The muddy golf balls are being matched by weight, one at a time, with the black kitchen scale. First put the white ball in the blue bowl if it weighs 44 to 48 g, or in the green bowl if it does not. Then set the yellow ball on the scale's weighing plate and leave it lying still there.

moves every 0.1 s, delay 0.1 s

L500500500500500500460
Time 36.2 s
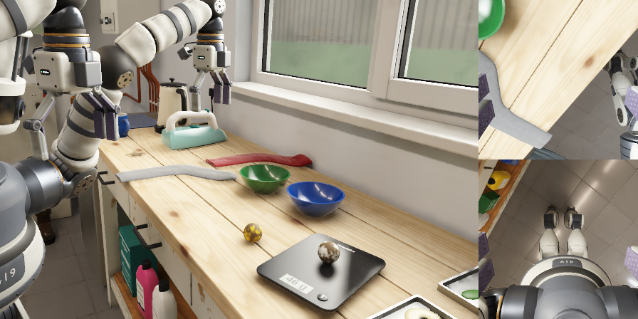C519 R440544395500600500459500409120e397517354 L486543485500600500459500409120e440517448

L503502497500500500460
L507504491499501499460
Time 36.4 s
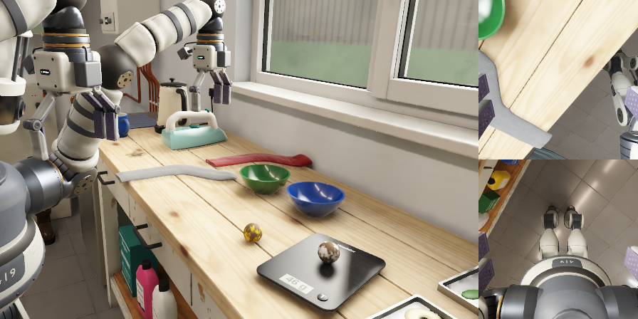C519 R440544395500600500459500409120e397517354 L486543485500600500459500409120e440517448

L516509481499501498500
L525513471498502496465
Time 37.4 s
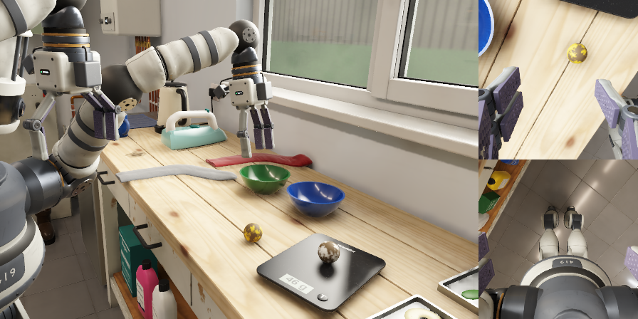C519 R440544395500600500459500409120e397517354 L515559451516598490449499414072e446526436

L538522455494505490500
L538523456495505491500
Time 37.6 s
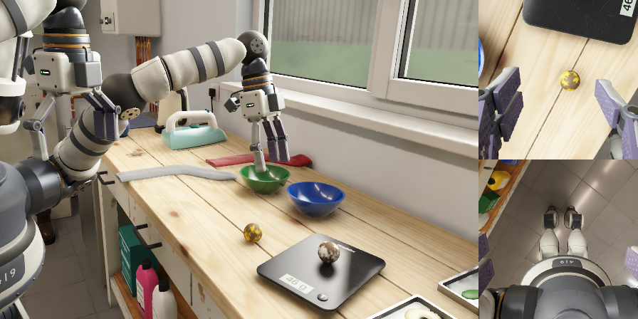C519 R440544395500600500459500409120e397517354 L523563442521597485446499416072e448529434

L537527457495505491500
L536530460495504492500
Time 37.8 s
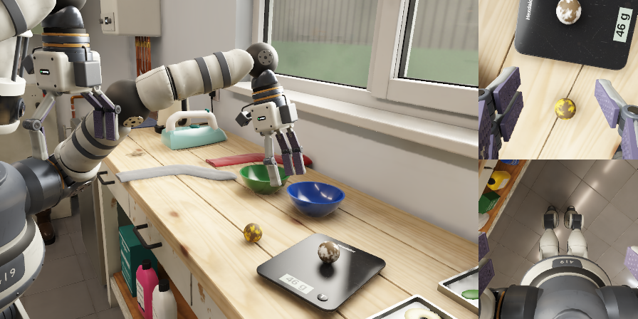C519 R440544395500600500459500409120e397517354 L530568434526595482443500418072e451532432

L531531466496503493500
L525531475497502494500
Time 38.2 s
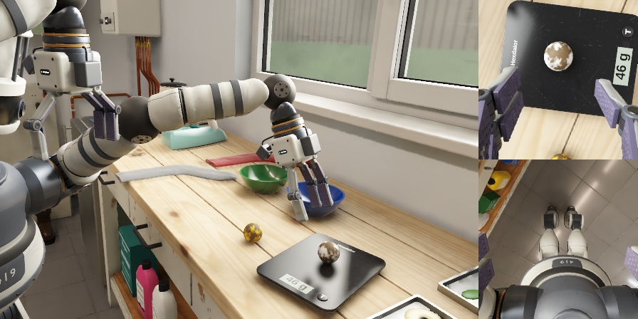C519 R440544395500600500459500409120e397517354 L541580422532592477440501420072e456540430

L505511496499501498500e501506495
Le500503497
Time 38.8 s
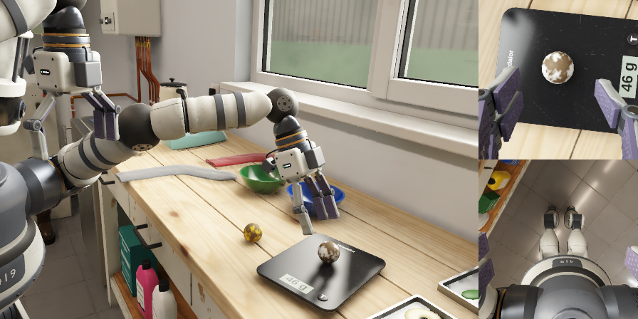C519 R440544395500600500459500409120e397518354 L543584420534591475439501421072e457543428

L503506498
L506513496
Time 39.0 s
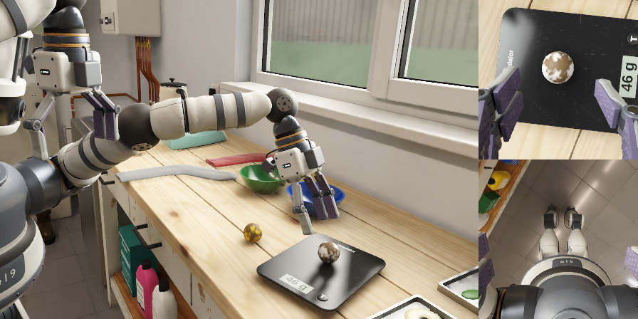C519 R440544395500600500459500409120e397518354 L543584420534591475439501421072e457543428

L509521494
L511525492
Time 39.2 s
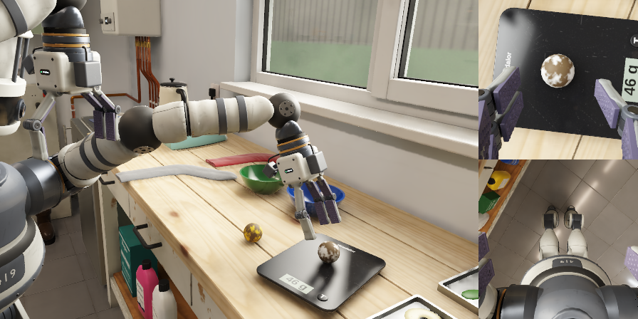C519 R440544395500600500459500409120e397518354 L545587419534591475439501421072e458544428

L510525492
L508520494500500500462
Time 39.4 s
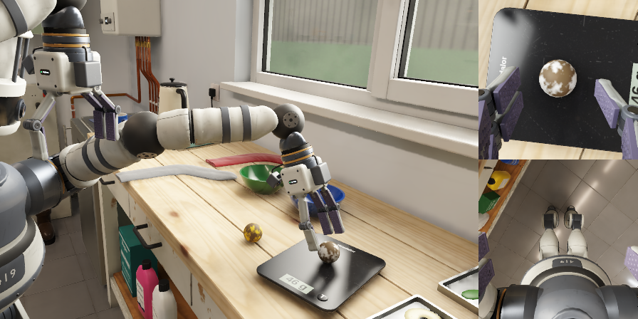C519 R440544395500600500459500409120e397518354 L547592417534591475439501421072e460547428

L505514496
L503509498
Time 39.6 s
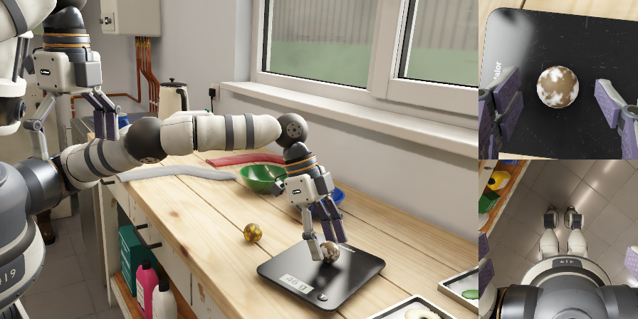C519 R440544395500600500459500409120e397518354 L548596416534591475439501421072e461549429

L502504499
hold
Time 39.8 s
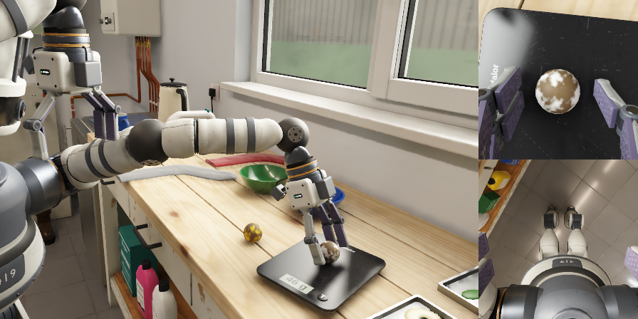C519 R440544395500600500459500409120e397518354 L549598416534591475439501421063e462550429

hold
hold
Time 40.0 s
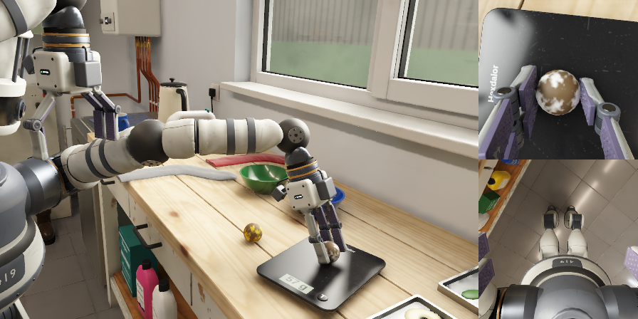C519 R440544395500600500459500409120e397518354 L549598416534591475439501421040e462551429

hold
L500494502
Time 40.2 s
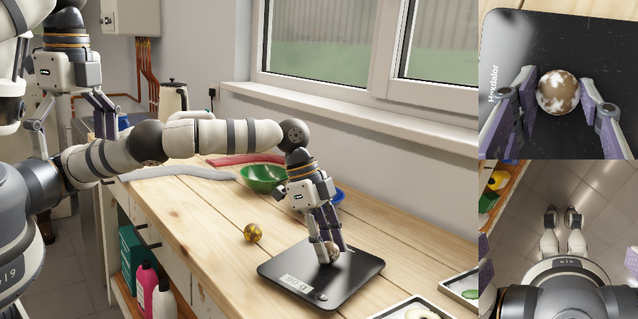C519 R440544395500600500459500409120e397518354 L549598416534591475439501421040e462551429

L500485505500500500490
L500471513500499499500
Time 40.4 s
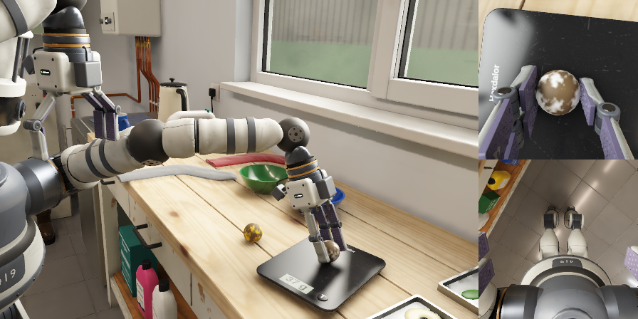C519 R440544395500600500459500409120e397518354 L549597416534591475439501421040e462550429

L500463521499498499500
L501463535499497499500
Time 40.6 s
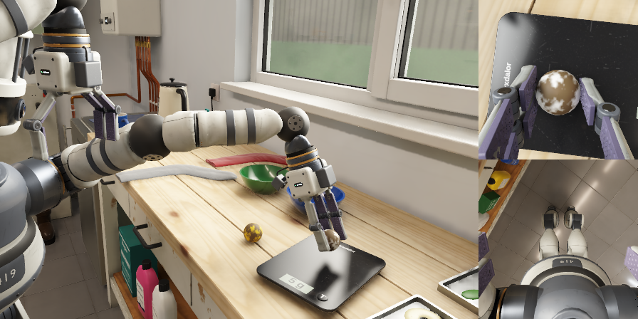C519 R440544395500600500459500409120e397518354 L549590419535590476440502420040e462548431

L502471547500496499500e502487520
L502482556500496498500e502488518
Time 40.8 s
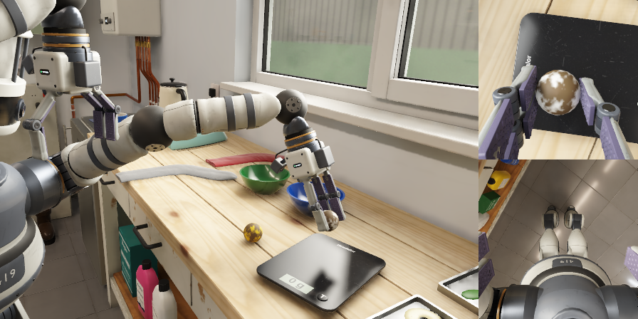C519 R440544395500600500459500409120e397518354 L549583426536590476441501419040e462545435

L502492559501496498500
L502498560501496498500
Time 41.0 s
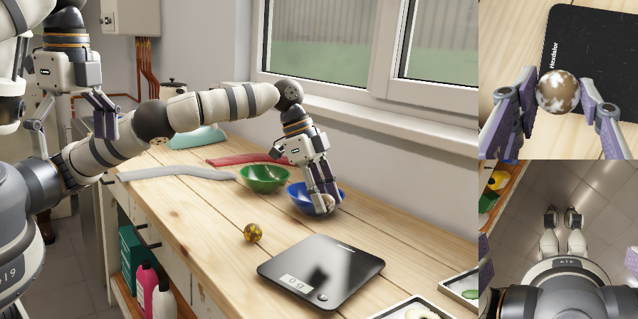C519 R440544395500600500459500409120e397517354 L549580437538590476444502418040e462542438

L502499561501495498500
L501500560500496499500
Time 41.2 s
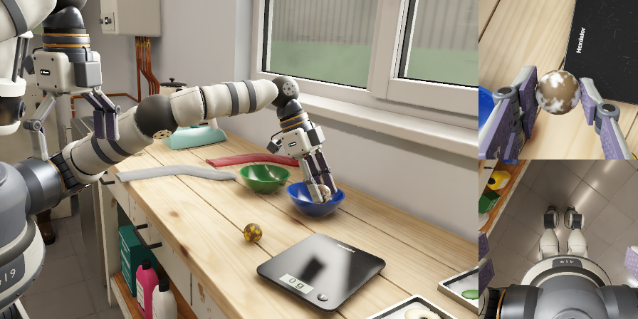C519 R440544395500600500459500409120e397518354 L550580449540589478446503416040e463540442

L501501560500496499500e507499528
L502502557501497499500
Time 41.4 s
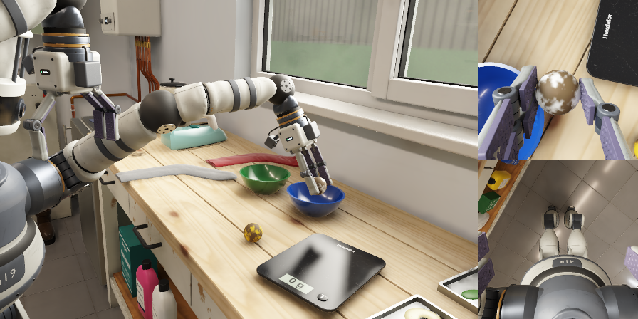C519 R440544395500600500459500409120e397517354 L550580461541589479448503415040e464539448

L502504551501497498500
L503508541
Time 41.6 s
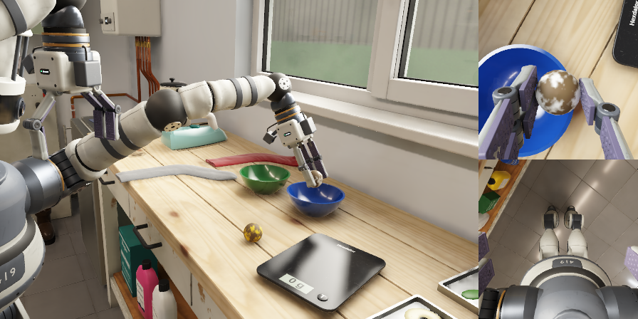C519 R440544396500600500459500409120e397517354 L550580472542589480450504414040e465539454

L503510531
L503511518
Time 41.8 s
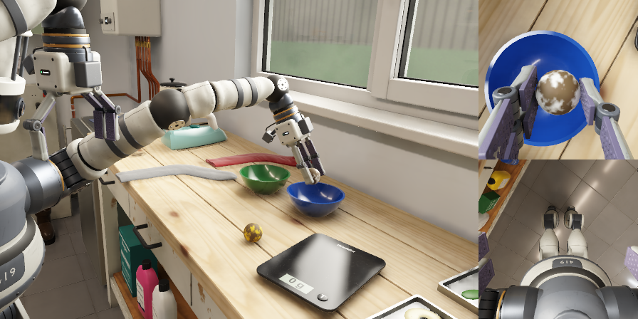C519 R440544395500600500459500409120e397517354 L550582480543588480451504413040e466540459

L502511509
L501507502
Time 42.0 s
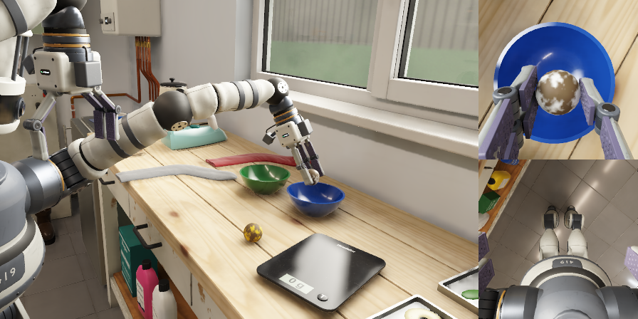C519 R440544395500600500459500409120e397517354 L551584483543588480451504413040e467541462

hold
hold
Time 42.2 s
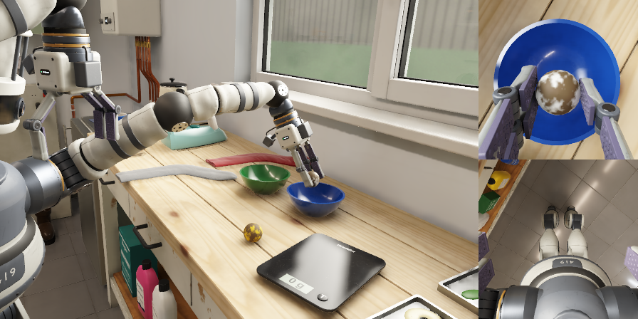C519 R440544395500600500459500409120e397517354 L551586484543588481451505413040e467542462

hold
L501506499
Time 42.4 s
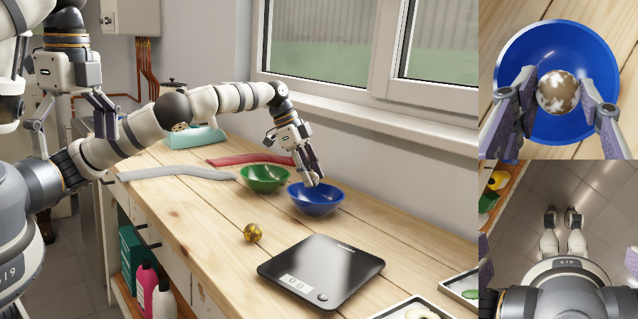C519 R440544395500600500459500409120e397517354 L551586484543588481451505413040e467542462

L503514499
L504524498
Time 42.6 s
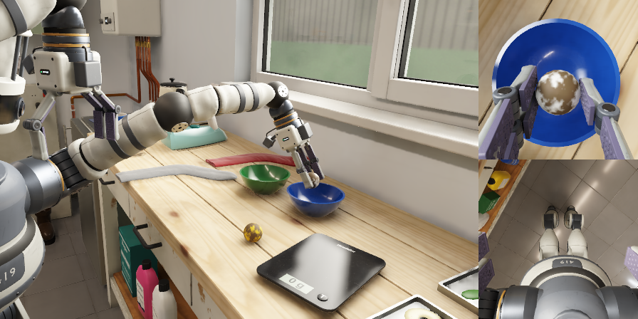C519 R440544395500600500459500409120e397517354 L551587483543588481451505413040e468542462

L505529498e506512493
L504528498
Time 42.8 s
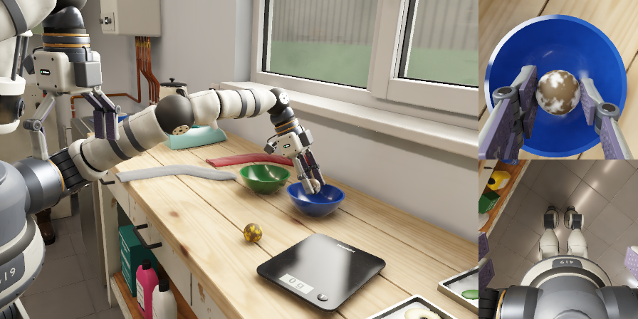C519 R440544395500600500459500409120e397517354 L552592483543588480451504413040e468543461

L504523498500499500510
L503515499500499500509
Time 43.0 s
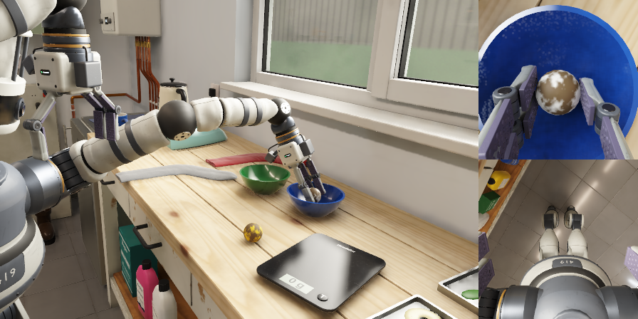C519 R440544395500600500459500409120e397517354 L553598483543588481451505413040e470546460

L502510499500500500500
hold
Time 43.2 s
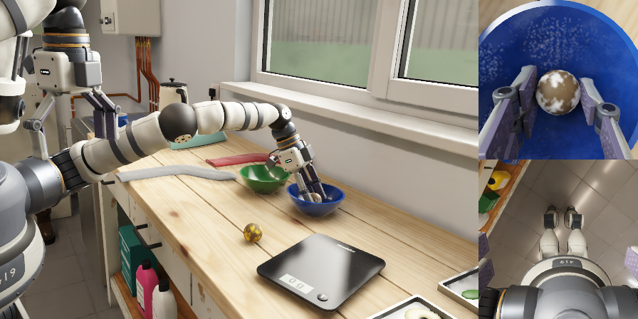C519 R440544395500600500459500409120e397517354 L554600482543588481452504413043e470547460

hold
hold
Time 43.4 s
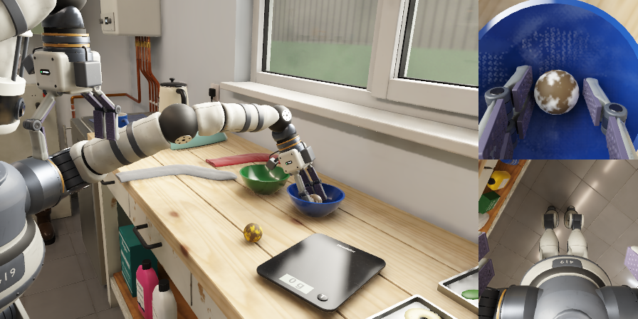C519 R440544395500600500459500409120e397517354 L554601482543588481451504413049e471548460

hold
hold
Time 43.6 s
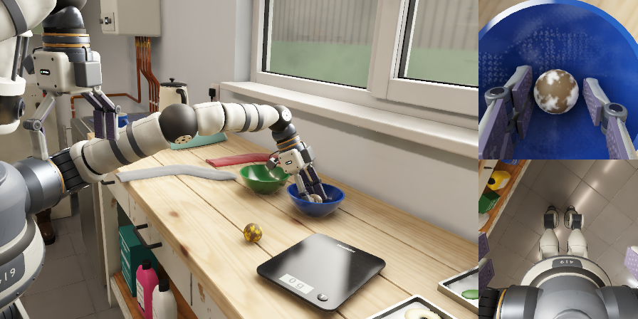C519 R440544395500600500459500409120e397517354 L554601482543588481451504413049e471548460

L499494501
L497485501
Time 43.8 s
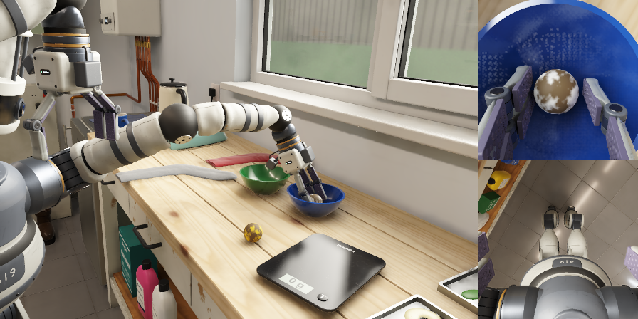C519 R440544395500600500459500409120e397517354 L554601482543588481451504413049e471548460

L494472502500504500500
L490463500500508500523
